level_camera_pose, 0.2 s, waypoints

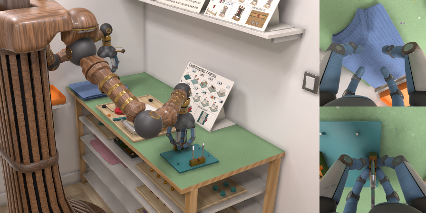R 113 986 1785, 0 100 1, 29 -1 96, 24, tips 0 -22 178, 22 1 177, 2 21 178, -21 -2 178. L -339 893 2619, 0 100 0, 63 0 -78, 70, tips 0 45 179, 45 0 179, 0 -45 179, -45 0 179. Base. Camera 1030, 0 40 92, 100 -1 0
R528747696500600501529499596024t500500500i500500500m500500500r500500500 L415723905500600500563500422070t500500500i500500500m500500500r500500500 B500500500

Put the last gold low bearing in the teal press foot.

R528748696500600501529499596009t501509495i487490493m490486492r512510493
